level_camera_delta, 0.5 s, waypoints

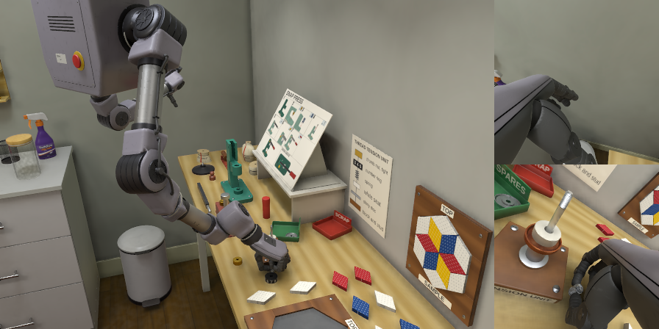R 46 777 1006, 0 100 0, 100 0 -2, 4, tips 15 30 108, 22 54 110, 5 44 68, -12 41 60, -27 39 54. L -385 479 1853, 20 92 33, 78 5 -62, 96, tips 15 12 123, 26 -105 124, 5 -106 125, -16 -106 122, -40 -102 103. Camera 779, -2 40 92, 100 4 0

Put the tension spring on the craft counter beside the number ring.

R500500500500500500505t500495500i501505500m500500500r500500501l500500500 L500501500
